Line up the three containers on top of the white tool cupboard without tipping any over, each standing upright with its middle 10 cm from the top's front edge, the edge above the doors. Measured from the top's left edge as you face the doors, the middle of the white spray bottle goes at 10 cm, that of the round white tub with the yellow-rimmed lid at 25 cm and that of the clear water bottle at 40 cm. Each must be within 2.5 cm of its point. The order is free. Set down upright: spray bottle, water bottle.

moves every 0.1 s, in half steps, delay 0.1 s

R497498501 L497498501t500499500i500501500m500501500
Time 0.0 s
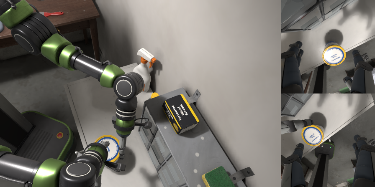C559 R486674283506600505486505401126t500425646i512574647m488574647e396622282 L505682312507600495483496402126t500575645i512426647m488426647e427622372

L496492513497502497500
L493484534492504491500
L489474558484508484500
L485468577478512476500
L477464587474516470500
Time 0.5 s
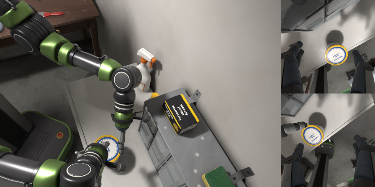C559 R486674283506600505486506401126t500425646i512574647m488574647e396622282 L505680317512599490480493402126t500574645i512427647m488427647e424626375

L472466592473518468500
L463472587473518466500
L453482577474518464500
L439498558477518463500
L427514535477518461500
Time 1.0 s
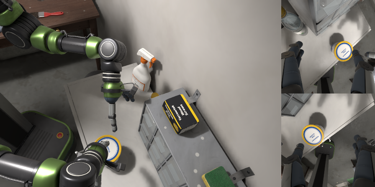C559 R486674283506600505486506401126t500425646i512574647m488574647e396622282 L499674333531590470465481408126t500574645i512427647m488427647e407637389

L421530510480516460500
L422542489480516458500
L423552472482516458500
L425558460485516457500
L423566453489514456500
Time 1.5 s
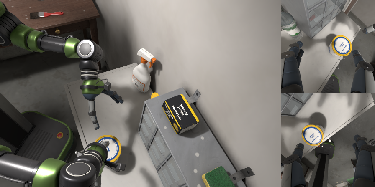C559 R486674283506600505486506401126t500425646i512574647m488574647e396622282 L485681333550573454450481416126t500574645i512427647m488427647e384643397

L420574448492514455500
L424580450494512456500
L432588452495512458500
L449586462497508465500
L471580473499506472500
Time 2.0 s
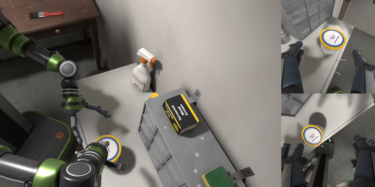C559 R486674283506600505486505401126t500425646i512574647m488574647e396622282 L471696323564554445439494421126t500574645i512427647m488427647e370644401

L486560485
L494534492501502490500
L497514497
hold
hold
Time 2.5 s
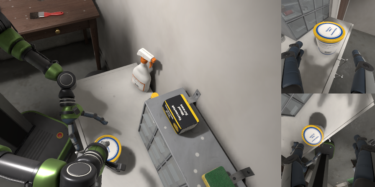C559 R486674283506600505486506401126t500425646i512574647m488574647e396622282 L469705320568547444437500422126t500574645i512427647m488427647e371644401

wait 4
L498498499
hold
hold
L501500498t500499500i500501500m500501500
L515510486t500495500i500505500m500505500
L535522470
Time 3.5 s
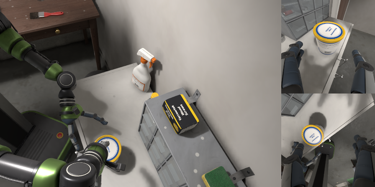C559 R486674283506600505486506401126t500425646i512574647m488574647e396622282 L469705320568547444437500422126t500574646i512428647m488428647e371644401

L555536455t500495500i500505500m500505500
L564542445t500495500i500504500m500504500
L564542445t500495500i500505500m500505500
L556538451t500496500i500504500m500504500
L544530462t500496500i500504500m500504500
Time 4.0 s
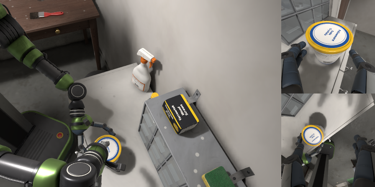C559 R486674283506600505486505401126t500425646i512574647m488574647e396622282 L480713311569547444437500422112t500565646i512436647m488436647e386643393

L532522473t500496500i500504500m500504500
Lt500496500i500504500m500504500
L509504492t500496500i500504500m500504500
Lt500496500i500504500m500504500
Lt500501500i500504500m500504500
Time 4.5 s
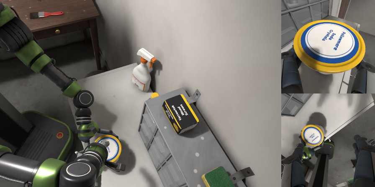C559 R486674283506600505486506401126t500425646i512574647m488574647e396622282 L486717306569547444437500422102t500560646i512441647m488441647e397640386

Li500499500m500504500
Lt500495501i500503501m500503501
Lt500484501i500509501m500508501
Lt500475500i500517501m500516501
L497498501t500475500i500519501m500519501
L497498501t500476500i500520500m500521500
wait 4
L495496503
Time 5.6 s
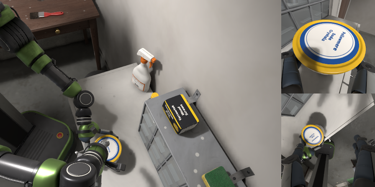C559 R486674283506600505486506401126t500425646i512574647m488574647e396622282 L486717306568547444437500422097t500557645i512443647m488444647e398640386

hold
hold
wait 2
L497480503498502499500
L496462507
L493442521498504499500
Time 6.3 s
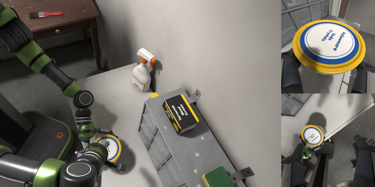C559 R486674283506600505486506401126t500425646i512574647m488574647e396622282 L486717306568547444437500423097t500557645i512443647m488444647e397640386

L489432541500506500500
L477442577500508500500
L469460608500510500500
L462478628500512500500
L460490639499514497500
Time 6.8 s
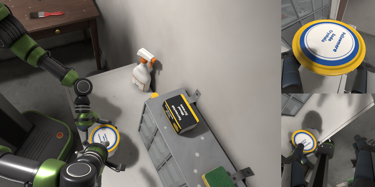C559 R486674283506600505486506401126t500425646i512574647m488574647e396622282 L483707316565547441433500426097t500557645i512443647m488444647e386643394

L460494639499514497500
L462500635499514497500
L464510621500512500500
L468522603500510500500
L475538574
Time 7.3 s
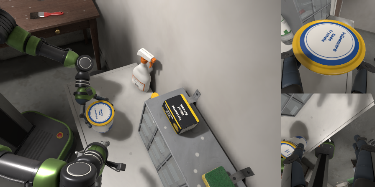C559 R486674283506600505486506401126t500425646i512574647m488574647e396622282 L476707343560547435426500432097t500557645i512443647m488444647e377644399

L484546547500504500500
L492546525
L494538511
L497524503
hold
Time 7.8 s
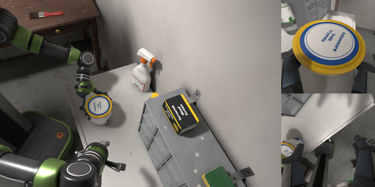C559 R486674283506600505486505401126t500425646i512574647m488574647e396622282 L473715352557547433424499435097t500557645i512443647m488444647e380644400

L496502501
hold
hold
hold
L497500501t500482501i500515501m500515501
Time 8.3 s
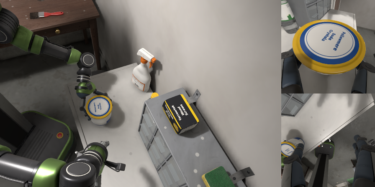C559 R486674283506600505486506401126t500425646i512574647m488574647e396622282 L473717352558547433424500435097t500558645i512443647m488444647e381644400

Lt500494501i500505501m500505501
Lt500501500i500499500m500499500
L499498502t500502500i500497500m500498500
Lt500502500i500496500m500496500
Lt500503500i500496500m500495500
L498498499t500512500i500489500m500488500
Lt500514500i500490500m500489500
Lt500509500i500492500
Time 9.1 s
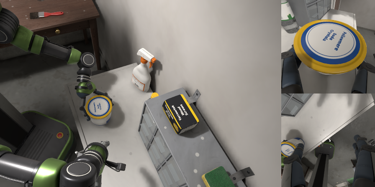C559 R486674283506600505486505401126t500425646i512574647m488574647e396622282 L473717353558547433424500435110t500564645i512437647m488437647e381644400

Lt500502500
Li500499500
hold
L498498499
L499498497
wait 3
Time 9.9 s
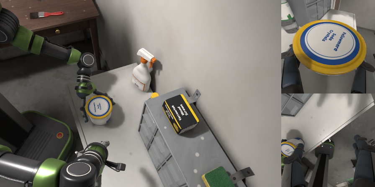C559 R486674283506600505486505401126t500425646i512574647m488574647e396622282 L473717352558547433424500435126t500572645i512429647m488429647e381644400

L484486518t500496500i500504500m500504500
L468472538501502498500t500488500i500512500m500511500
L451450564511506493500t500488500m500511500
L445430579522514484500t500489500i500511500m500510500
L450416587541526471500t500489500i500511500m500510500
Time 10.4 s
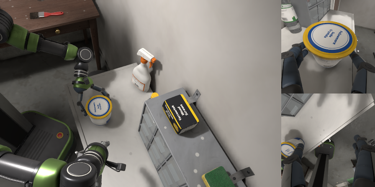C559 R486674283506600505486506401126t500425646i512574647m488574647e396622282 L468712359557548433423503436105t500561646i512440647m488440647e376644400

L466406584557536460500t500489500i500511500m500511500
L490404575569546456500t500489500i500511500m500511500
L510404564575550453500t500489500i500511500m500511500
L531408552576554454500t500489500i500511500m500511500
L542410544575556453500t500488500i500511500m500511500
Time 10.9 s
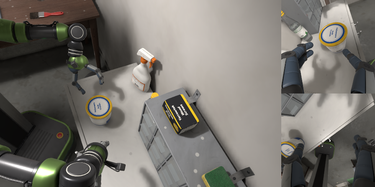C559 R486674283506600505486506401126t500425646i512574647m488574647e396622282 L464695374554559440416545468074t500546646i512455647m488454647e364643398

L548414535574558455500t500497500i500502500m500502500
L549420531571560456500t500490499i500508499m500507499
L549424529571562458500t500499500i500501500m500501500
L549428529570564460500t500490498i500507499m500508499
L551428530571566464500t500501500i500501500m500502500
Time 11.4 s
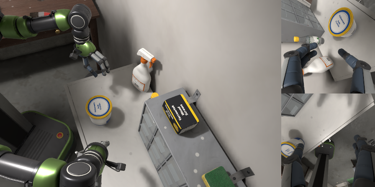C559 R486674283506600505486505401126t500425646i512574647m488574647e396622282 L474679381551570450434569530055t500535645i512464647m488463647e371644399

L553430532569570470500
L556430533570572475500
L558432534568574478500
L558432534568576480500
L560434535566578480500
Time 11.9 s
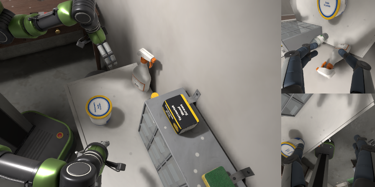C559 R486674283506600505486505401126t500425646i512574647m488574647e396622282 L485666387544581462476551582054t500536645i512466647m488465647e382643399

L563436538563580481500
L566438541563582483500
L573440545561584487500
L579442549559584488500
L587454550556580491500
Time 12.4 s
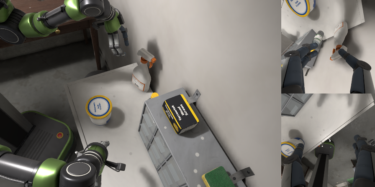C559 R486674283506600505486505401126t500425646i512574647m488574647e396622282 L498654396537590476532512594054t500536645i512466647m488465647e394642398

L589468549549574493500
L577498534539560496500
L558522521528544497500
L533528509
L514518502507512498500
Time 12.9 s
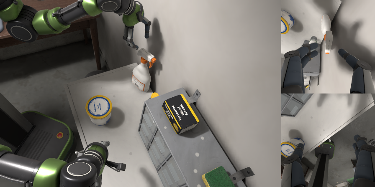C559 R486674283506600505486505401126t500425646i512574647m488574647e396622282 L514652403531594488569486571054t500536645i512466647m488465647e405638399

L503506499
hold
hold
hold
L504522495t500496500i500504500m500504500
L509544490500498500500t500495500i500505500m500505500
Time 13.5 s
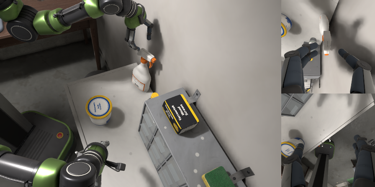C559 R486674283506600505486505401126t500425646i512574647m488574647e396622282 L515654403532594488571485569054t500536645i512466647m488465647e406638399

L513560487
L516560489t500495500i500505500m500505500
L514552490t500495500i500505500m500505500
L511542493t500495500i500505500m500505500
L506526496t500495500i500505500m500505500
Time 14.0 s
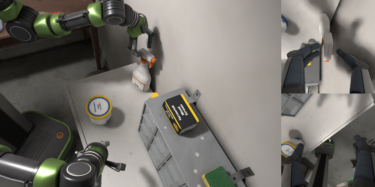C559 R486674283506600505486505401126t500425646i512574647m488574647e396622282 L518664401531594488571485569041t500530645i512472647m488471647e405638398

L501512498501500498500t500495500i500505500m500505500
Lt500495500i500505500m500505500
Lt500495500i500505500m500505500
L498498499t500495500i500505500m500505500
Lt500495500i500502500m500505500
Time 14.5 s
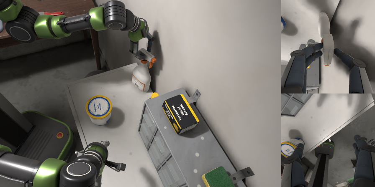C559 R486674283506600505486505401126t500425646i512574647m488574647e396622282 L519667401532594489570484569027t500522645i512478647m488478647e405639398

Lt500495500i500499500m500505500
Lt500499500i500501500m500501500
Lt500491496i500509497m500507497
Lt500482492i500518494m500515494
Lt500476488i500522492m500520492
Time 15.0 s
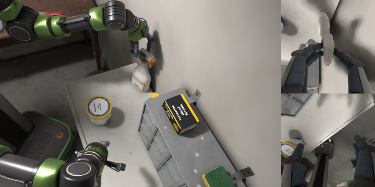C559 R486674283506600505486505401126t500425646i512574647m488574647e396622282 L519667401532594489570484569021t500518645i512480647m488481647e405638398

hold
hold
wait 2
L498496499
hold
hold
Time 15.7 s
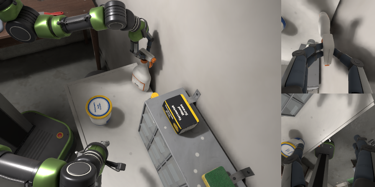C559 R486674283506600505486505401126t500425646i512574647m488574647e396622282 L519667401532594489570485569019t500517644i512481646m488482646e405638398

L496478499497500503500
L492462499493500508500
L472442495491500510500
L444434492m500520492
L404440483494500504500
L373454477t500480491i500522491m500521491
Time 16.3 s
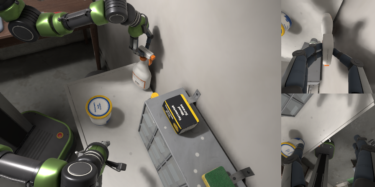C559 R487674283506600505486505401126t500425646i512574647m488574647e396622282 L517661401528595485571490570018t500516644i512480647m488481647e406638399

L355470473
L349482471499496502500
L349490467500492500500
L350494463500486500500
L353498460500482500500
